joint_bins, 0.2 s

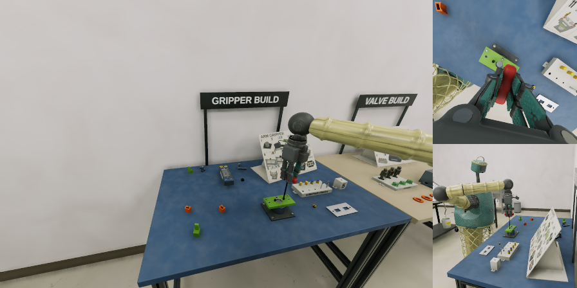R joints 130 61 64 111 -69 -92 -158, 650 -331 190, -1 1 -100, 42 -91 -1, 19. Torso joints 525. Base. Camera 143 -4 560, 92 -3 -39, -3 -100 0

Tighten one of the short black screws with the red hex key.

127 128 127 128 127 129 128 0 128 128 128 128
